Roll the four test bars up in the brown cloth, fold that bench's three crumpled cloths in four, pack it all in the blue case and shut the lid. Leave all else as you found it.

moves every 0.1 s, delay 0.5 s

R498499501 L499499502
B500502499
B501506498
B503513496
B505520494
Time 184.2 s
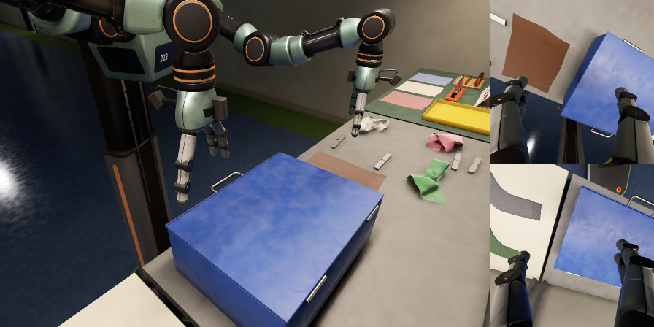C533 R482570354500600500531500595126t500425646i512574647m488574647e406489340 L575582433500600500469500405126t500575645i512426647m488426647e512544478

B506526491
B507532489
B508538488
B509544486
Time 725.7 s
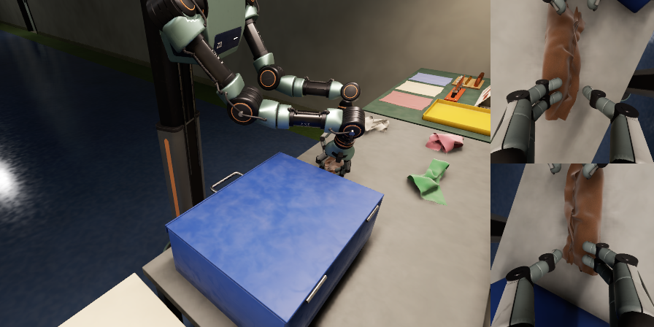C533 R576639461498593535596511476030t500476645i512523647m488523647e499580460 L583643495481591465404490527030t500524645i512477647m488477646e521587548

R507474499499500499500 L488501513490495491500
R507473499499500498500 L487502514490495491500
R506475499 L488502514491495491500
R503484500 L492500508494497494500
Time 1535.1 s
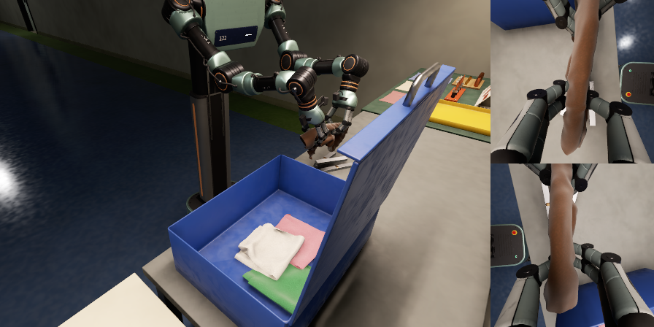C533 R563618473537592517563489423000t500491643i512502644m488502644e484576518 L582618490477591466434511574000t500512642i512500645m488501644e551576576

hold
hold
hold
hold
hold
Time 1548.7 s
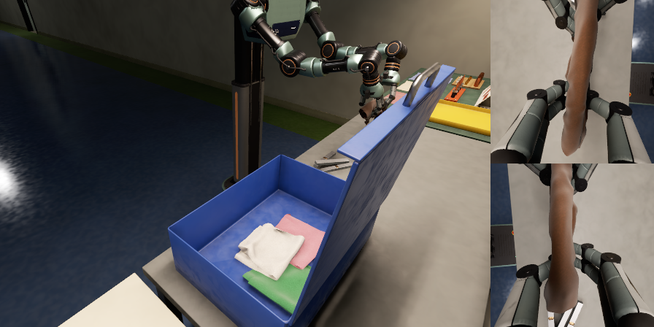C533 R636618540534592522573489432000t500491643i512502644m488502644e552576574 L653618559482591464425511565000t500512642i512500645m488501644e610576639

B500507502
B500505501
B500504501
B500503501
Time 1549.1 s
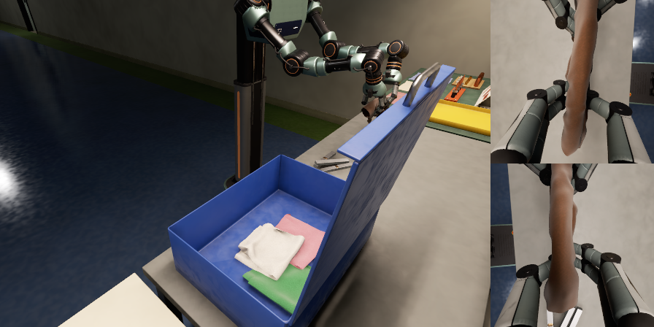C533 R639618543534592522573489433000t500491643i512502644m488502644e555576576 L656618563482591463424511564000t500512642i512500645m488501644e613576643

hold
hold
hold
R498497501 L499496501
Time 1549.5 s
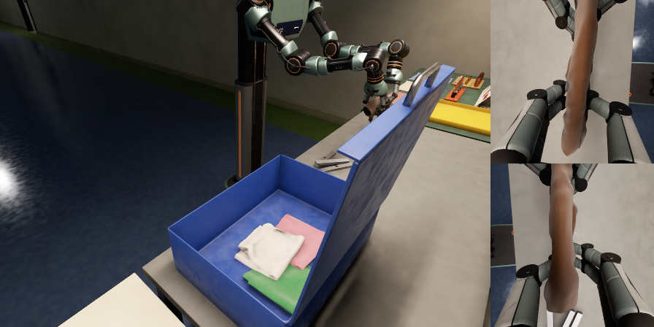C533 R641618545534592522573489433000t500491643i512502644m488502644e557576578 L658618565482591463424511564000t500512642i512500645m488501644e615576645

hold
R499498501 B498499500
L499498502 B497498500
B496496500
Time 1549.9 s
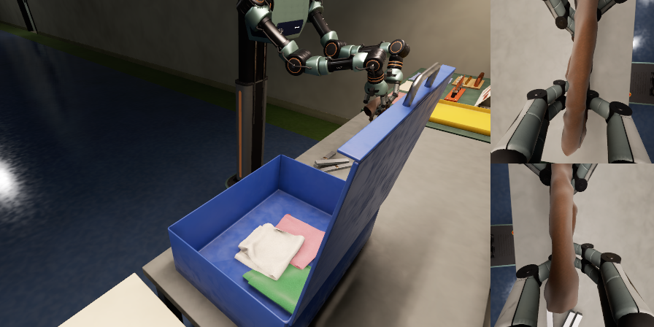C533 R642618546534592522573489433000t500491643i512502644m488502644e557576579 L659618565483591463424511564000t500512642i512500645m488501644e615576645

B496496499
B494495499
B494495500
B493494500
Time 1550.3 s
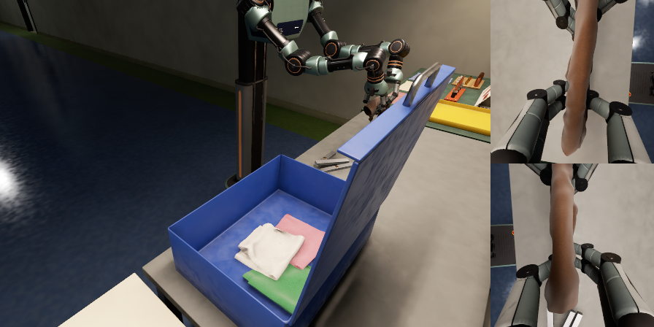C533 R641618546533592522573489433000t500491643i512502644m488502644e556576579 L658618565482591463424511564000t500512642i512500645m488501644e614576645

B493493499
B492493499
B492493500
B492493500
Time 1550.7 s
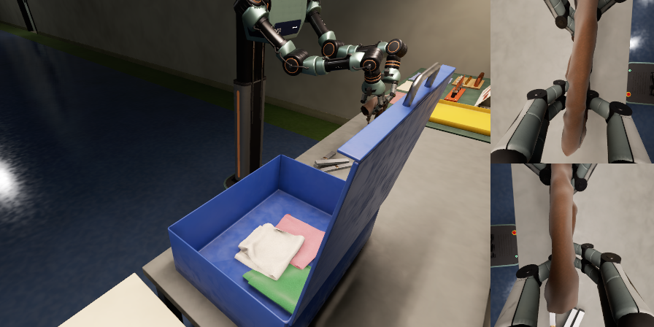C533 R638618546534592522573489433000t500491643i512502644m488502644e553576579 L655618565482591463424511564000t500512642i512500645m488501644e611576645

B492493499
B492493499
B492493500
B493494500
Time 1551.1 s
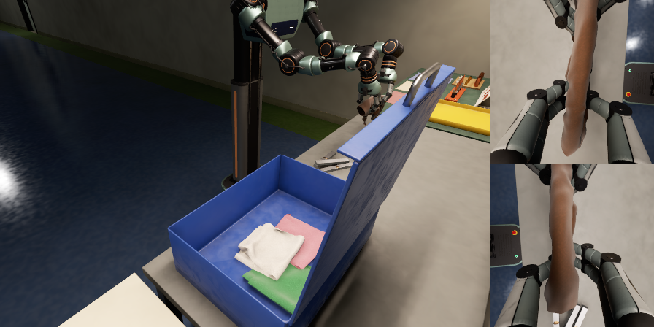C533 R633618545534592522573489433000t500491643i512502644m488502644e549576579 L650618565482591463424511564000t500512642i512500645m488501644e607576645

B494495499
B494495499
B495496500
B496497500
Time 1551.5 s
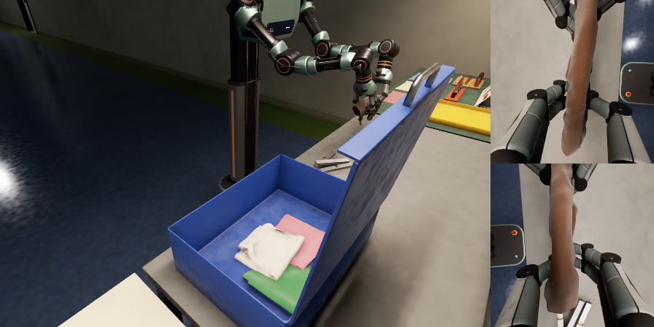C533 R629618545534592522573489433000t500491643i512502644m488502644e544576578 L646618565482591463424511564000t500512642i512500645m488501644e603576645

B498497500
B498498500
hold
hold
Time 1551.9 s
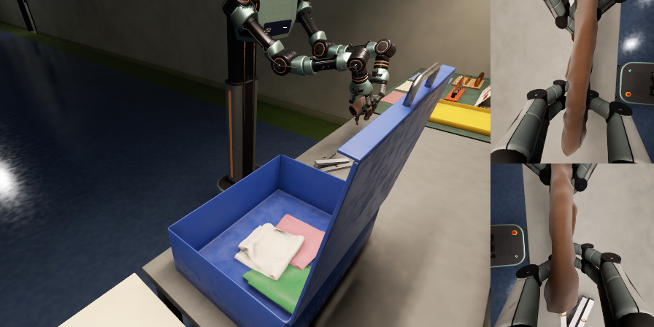C533 R625618545534592522573489433000t500491643i512502644m488502644e541576579 L642618565482591463424511564000t500512642i512500645m488501644e599576645

B499499500
B498497500
R498499501 B496496500
B495496499
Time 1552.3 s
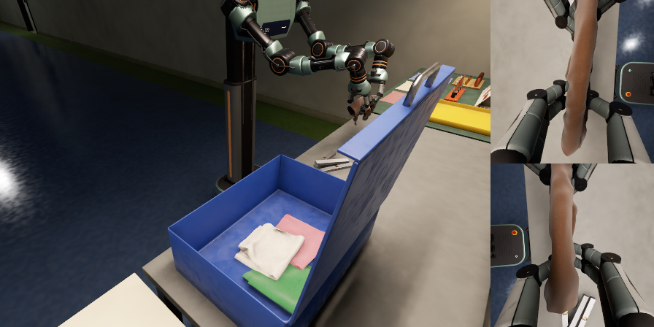C533 R624618545534592522573489433000t500491643i512502644m488502644e540576579 L641618564482591463424511564000t500512642i512500645m488501644e598576645

B494495499
B494494500
B493494500
B492494499
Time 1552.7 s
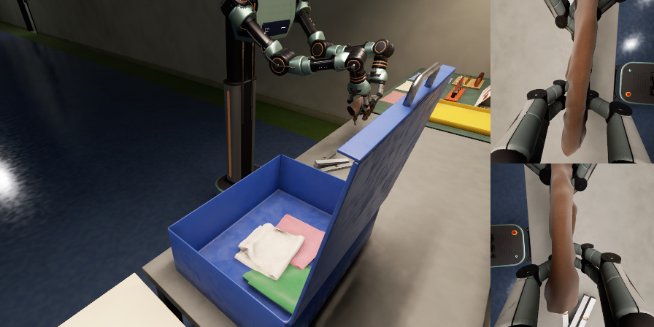C533 R623618545534592522573489433000t500491643i512502644m488502644e539576578 L640618565482591463424511564000t500512642i512500645m488501644e597576645

B492493499
B492492500
B492493500
B492493499
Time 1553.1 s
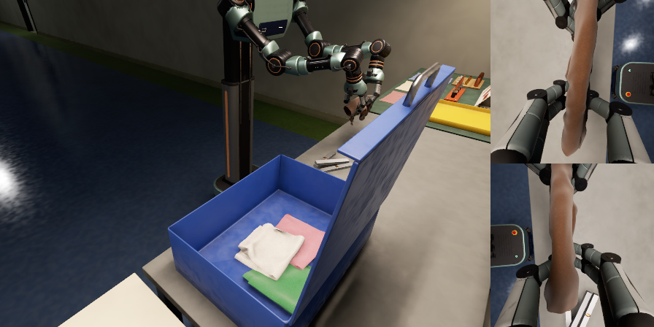C533 R619618545534592522573489432000t500491643i512502644m488502644e535576578 L636618564482591463424511564000t500512642i512500645m488501644e594576645

B492493499
B493494500
B493495500
B494495499
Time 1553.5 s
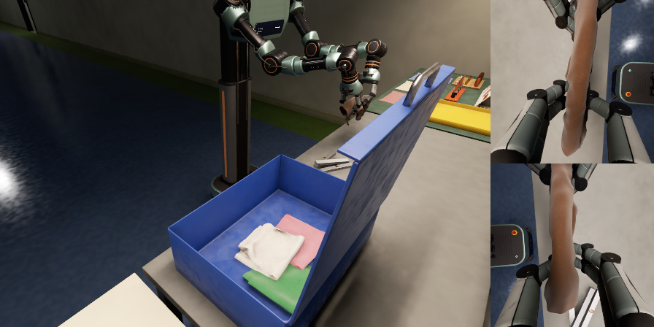C533 R614618545534592522573489432000t500491643i512502644m488502644e530576578 L632617564482591463424511564000t500512642i512500645m488501644e589576645

B495495499
B496496500
hold
B498499500
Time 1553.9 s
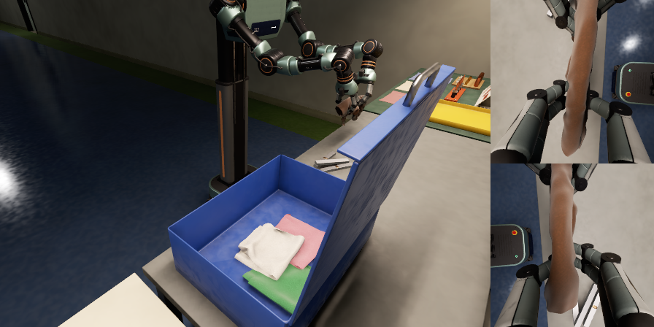C533 R610618545534592522573489432000t500491643i512502644m488502644e526576578 L628618564482591464424511565000t500512642i512500645m488501644e585576645

hold
hold
hold
hold
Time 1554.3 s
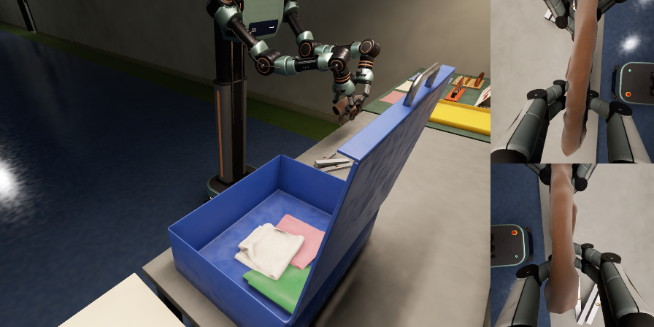C533 R608618544534592522573489432000t500491643i512502644m488502644e524576578 L625618564482591464424511565000t500512642i512500645m488501644e583576644

R500505499 L501504499
R503512497499500499500 L503511498499500499500
R504516496499500498500 L505515497498500498500
R504517496498500498500 L504516497
R503516496 L504516497499500499500
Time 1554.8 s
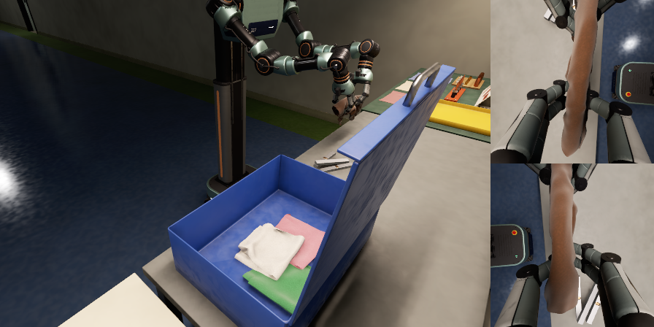C533 R608618545534592522573489432000t500491643i512502644m488502644e523576579 L625618564482591464424511565000t500512642i512500645m488501644e582576644

R503516496499500499500 L504515497499500499500
R503516497499500499500 L503515498499500498500
R501515499499500499500 L502514499
R497513502 L498512502499500500500
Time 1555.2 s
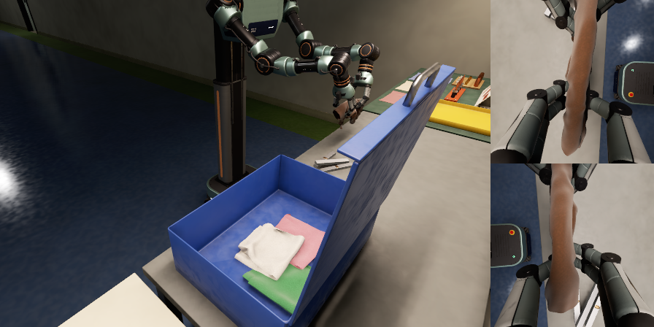C533 R609623543535591521573488432000t500491643i512502644m488502644e524576577 L627623563484591462425513564000t500512643i512500645m488501644e583575645

R493512506 L494510506
R490510509500500500500 L489509510500500501500
R487509512501500501500 L487508512501500501500
R486509512502500502500 L486508512502500502500
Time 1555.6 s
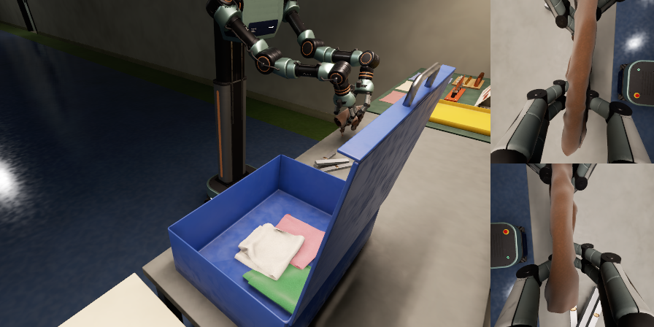C533 R611631541536591520573486433000t500491643i512502644m488502644e524574576 L629631561485591462425515564000t500512643i512500645m488501644e585574644

R487508512502500502500 L487508512502500502500
R488506511502500502500 L488506512502500502500
R487505511502500502500 L488504512502500502500
R487503512502500502500 L487502511502500502500
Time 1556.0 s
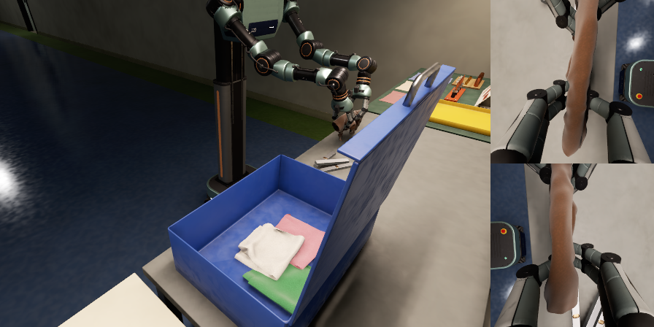C533 R609636543536591520572486433000t500491643i512502644m488502644e521578579 L626636563484591461425514564000t500512643i512500645m488501644e582578647

R487502512502500503500 L487501512502500503500
R487501511502500503500 L487500512502500503500
R488501510502500503500 L489500511502500503500
R492501507 L492499507
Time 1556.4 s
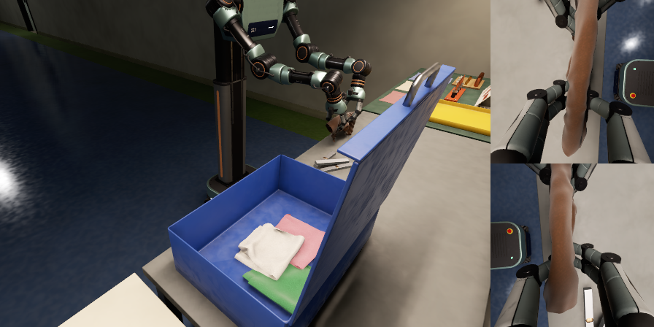C533 R604640548534592522573490432000t500491643i512502644m488502644e518583582 L621640568482591464424511565000t500512643i512500645m488501644e578582649

hold
hold
hold
hold
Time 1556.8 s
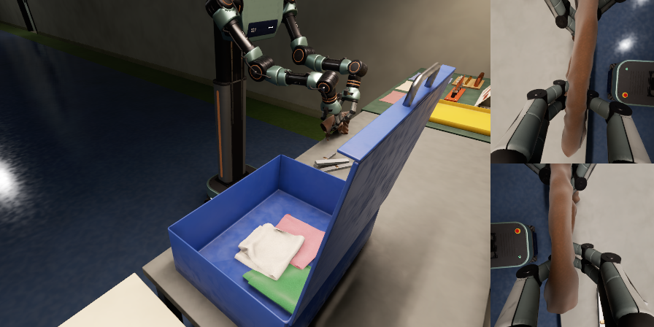C533 R598641553530592525573495432000t500491643i512502644m488502644e516586585 L616641572479592467424506565000t500512643i512500645m488501644e574586652

R499498501
hold
R499499501 L500499501
R503503497499500498500 L503502498499500499500
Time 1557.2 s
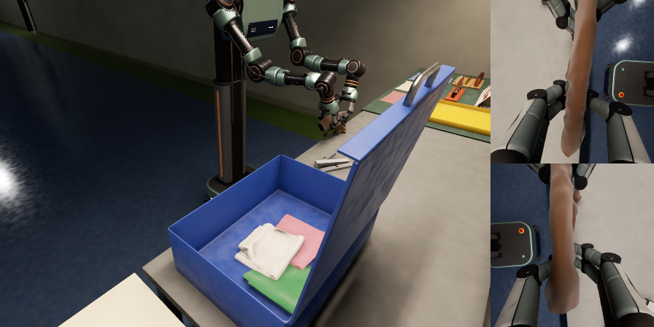C533 R597642554529592526573496432000t500491643i512502644m488502644e515586586 L615641573478592467424505565000t500512642i512500645m488501644e574586652

R507506494498500497500 L507505494498500497500
R509508491497500496500 L510507492497500496500
R509509491496500496500 L510508492496500496500
R508509491496500496500 L509508492496500496500
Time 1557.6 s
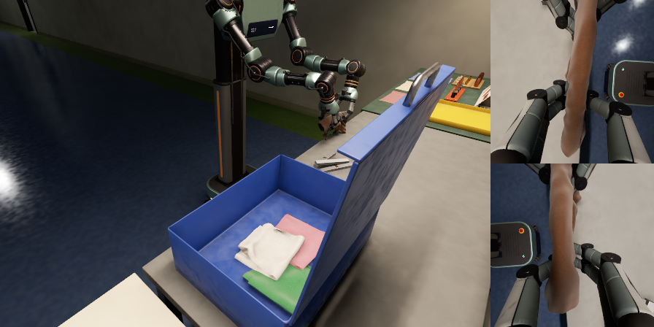C533 R597641554529592526573496432000t500491643i512502644m488502644e516586586 L615641573478592467424504565000t500512642i512500645m488501644e574586652

R508508492497500497500 L509507492497500496500
R508508493497500497500 L508507493497500497500
R508507493497500497500 L508507494497500497500
R507507493498500497500 L508506494
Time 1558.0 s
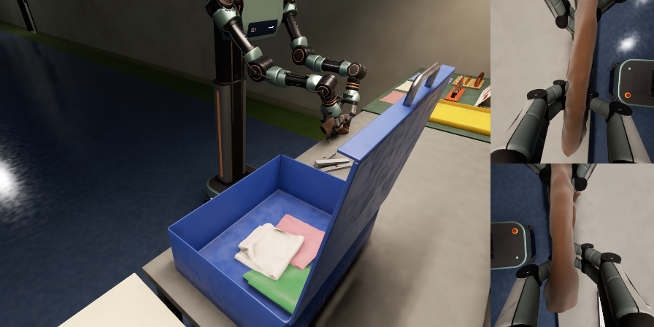C533 R601645550534592522573490432000t500491643i512502644m488502644e517585584 L619645570482591464424510564000t500512643i512500645m488501644e576584651

R507507494498500497500 L507506494498500498500
R507506494498500497500m500485492 L507505493497500497500
R506506494498500498500 L506505495
R503503496498500499500 L504502497499500498500
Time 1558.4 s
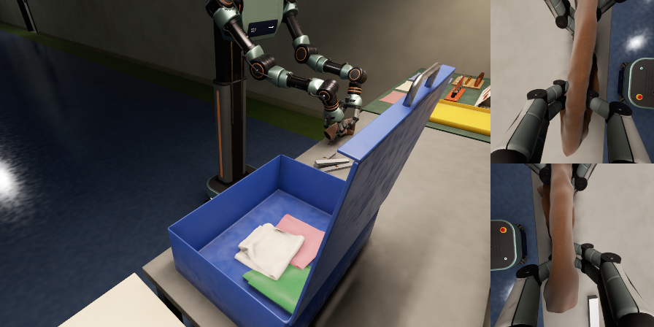C533 R605649546537591518572484433000t500491643i512502644m488502644e519582581 L623649566486591460425516564000t500512643i512500645m488501644e579582649

hold
hold
L499497502
hold
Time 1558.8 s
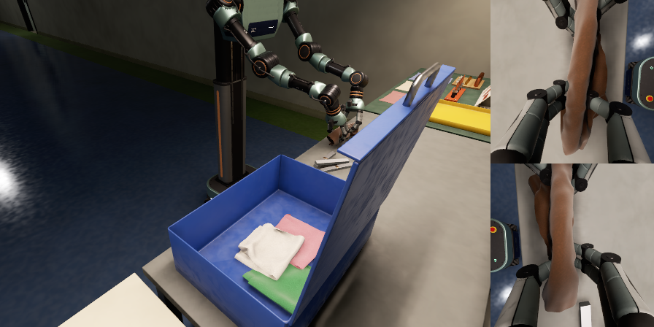C533 R609653543540590516572480433000t500491643i512502644m488502644e521578577 L626652563489590458426521564000t500512643i512500645m488501644e583578647

hold
hold
R499499501 L499500501
Rt500512493i500494496m500494496 Lt500489495i500507495m500506496
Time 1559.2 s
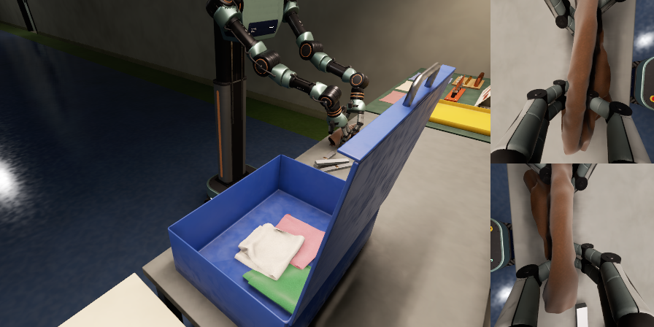C533 R609653543541590515572479433000t500491643i512502644m488502644e522577577 L627653562490590458426521563000t500512643i512500645m488501644e584577647

Rt500491501i500515502m500515502 Lt500507501i500485501m500484502
Rt500473503i500530503m500533503 Lt500523503i500468502m500468503
Rt500469503i500529503 Lt500528503i500463501m500462502
Ri500526501m500526501 Lt500526502i500468500m500471501
Ri500514500m500512500 Lt500512500i500485499
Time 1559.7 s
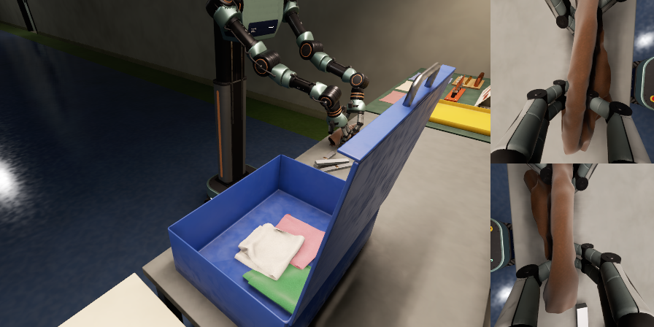C533 R609653543541590515572479433000t500491643i512502644m488502644e522577577 L627653562490590458426521563000t500512643i512500645m488501644e584576646

R499499501t500497500 L498499502t500502500i500496500m500495500
hold
hold
hold
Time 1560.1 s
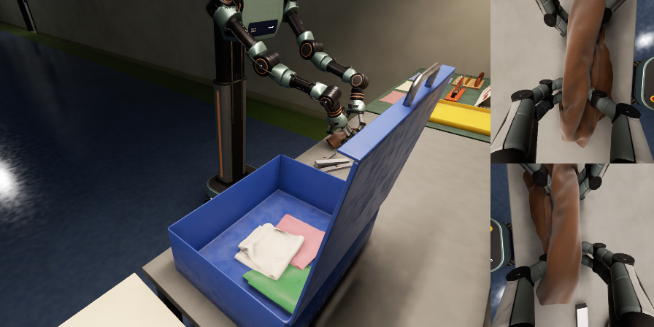C533 R609653543541590515572479433045t500467646i512528647m488529647e522577577 L627653562490590457426522563046t500534645i512470647m488471647e584576646

Lt500499500
hold
hold
hold
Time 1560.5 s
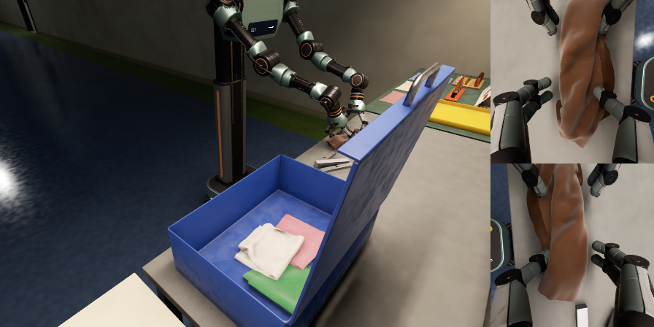C533 R609653543541590515572479433060t500461646i512538647m488537647e522577577 L627653562490590457426521563061t500540646i512462647m488462647e584576646

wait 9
R498488502 L499488503
R496478501 L499478504
R493474499 L500474507
R490477496501500501500 L502477510501501501500
R487481491 L507481513
R484485487501499502500 L511485515502501502500
R482487484502499503500 L511488517503501502500
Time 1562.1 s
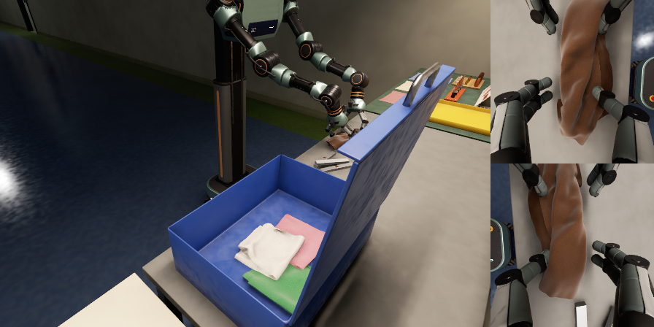C533 R609649543541590515572479433060t500461646i512538647m488537647e520579578 L627649563490590458426521563060t500539646i512462647m488462647e582579648

R483486484502499503500 L512486517503501502500
R482487485501499503500 L511487518503500502500
R483487487501499502500 L511487517502500502500
R489492492501500501500 L506492511
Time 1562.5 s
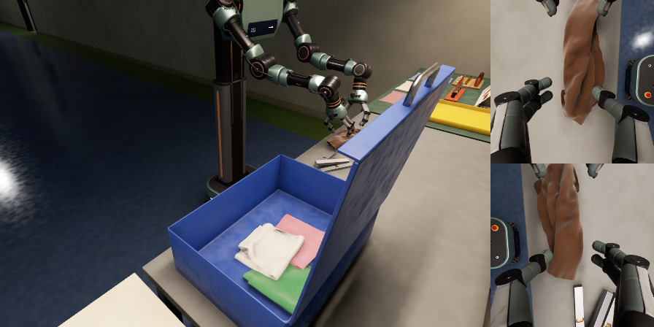C533 R604642539539591516572481433060t500461646i512538647m488537647e517581578 L629641568488590459426519565060t500539646i512462647m488462647e583581650

R495496497 L502496505
hold
L499499501
hold
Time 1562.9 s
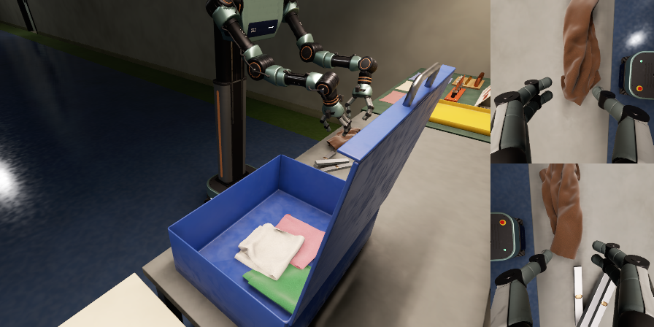C533 R597636533535592519574485434060t500461646i512538647m488537647e515581573 L634637575485592463426514566060t500539646i512462647m488462647e586581653

hold
R497507508500500502500t500509500i500491500m500491500 L502508505501500499500t500492500i500508500m500508500
R495516514501500503500t500503500i500498500m500498500 L504517509t500497500i500502500m500502500
R494521518501500504500t500512498i500491498m500491498 L505522512501500499500t500489498i500509499m500509499
R494520517501500504500t500505500i500494500m500494500 L505521511501500499500t500495500i500505500m500505500
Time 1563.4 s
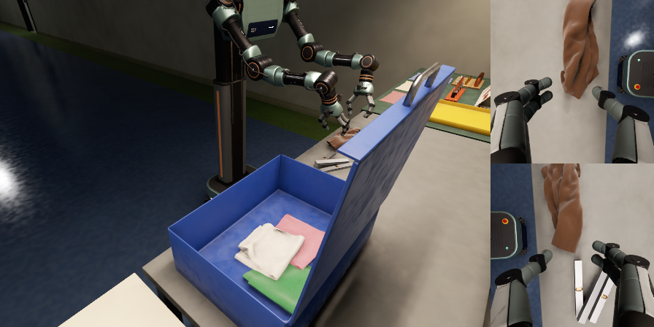C533 R596636532535592519574486434060t500461646i512538647m488537647e514581572 L635636576485592463426514566060t500539646i512462647m488462647e587581654

R495518516501500503500t500505500i500495500m500495500 L504520509501500498500t500495500i500505500m500505500
R495517512501500503500t500502501i500496501m500496501 L503517507501500498500t500497500i500504500m500504500
R497514508t500507499i500495499m500495499 L501515505t500494499i500504499m500504499
R499511505t500516495i500488497m500488497 L499511502t500484495i500512497m500512497
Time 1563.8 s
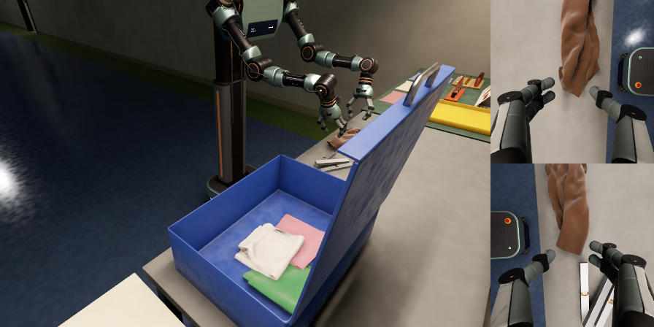C533 R594641536532593520574489434049t500467645i512533647m488533647e514582575 L637642579485592464426514566051t500534645i512466647m488466647e588581655

R500510503t500500501i500499500m500499500 L498510500t500498500i500502500m500502500
R500509503t500495501m500503501 L497509499t500493498i500507499m500507499
R501509502 L497509499t500508503i500496502m500496502
R501508502 L497508499
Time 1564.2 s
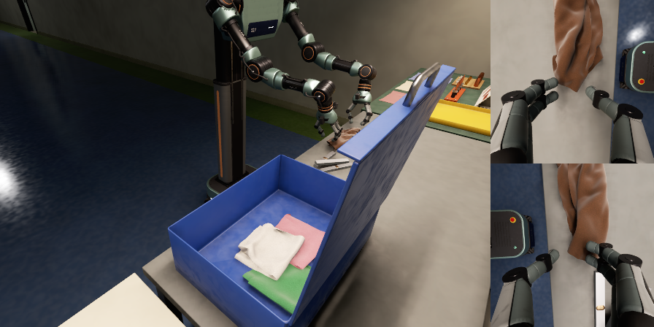C533 R593649541528594522574493434037t500473645i512527647m488526647e514584577 L638650581487593466426514566038t500528645i512472646m488472646e589581656

R500505502m500501500 L497507501i500494502
L496507502501500501500i500493503
Li500492503
Li500491504
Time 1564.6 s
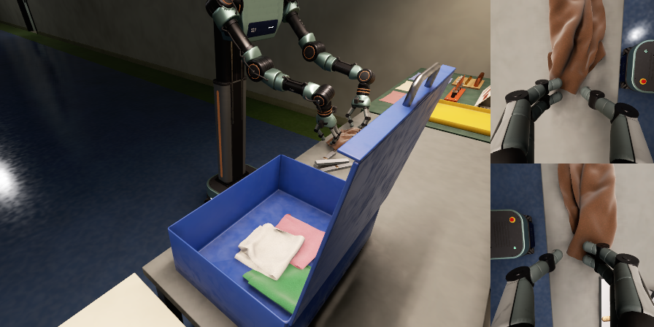C533 R593654542528594522574493434034t500474645i512525646m488525647e515583577 L638654581487593465426515566025t500520643i512479645m488478645e590579655

hold
Li500489505
R500500499 Li500488505
R501500497 Li500487505
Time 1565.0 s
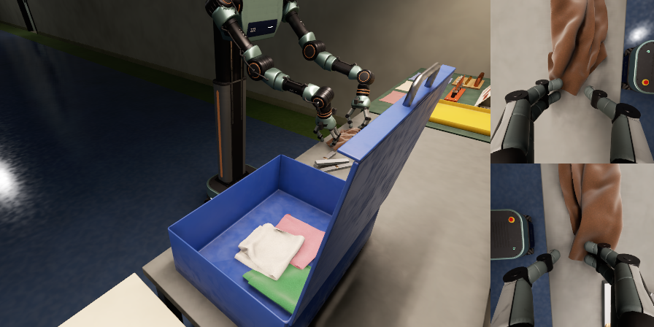C533 R594655543528594521575493434036t500473645i512526647m488526647e516582577 L638654580488593464426516566033t500527646i512479644m488475647e590579654

hold
L497507501i500486505
Li500485505
hold
Li500485505
Li500485504
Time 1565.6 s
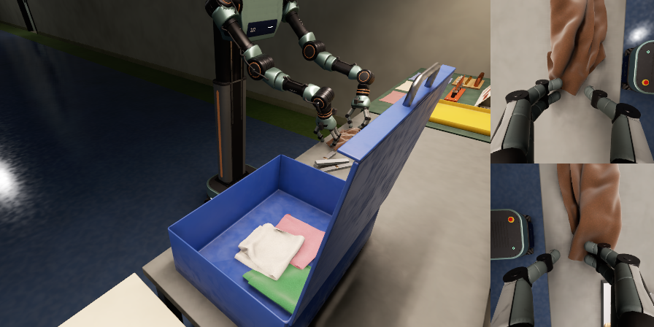C533 R594655542528594521574493434036t500473645i512526647m488526647e516581576 L638654581488593464426516566034t500527646i512478645m488475647e590579655

hold
hold
Li500500501
Li500506499
Li500511497
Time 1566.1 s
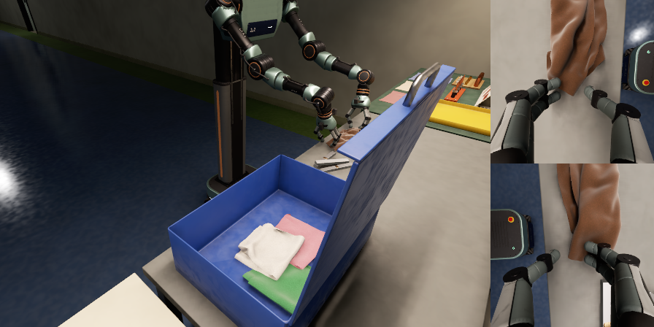C533 R594655542528594521574493434036t500473645i512526647m488526647e516581576 L638654580488592464426516566036t500527646i512473647m488475647e590579654

Li500511497
Li500509498
Lt500503501i500506499
Li500504499
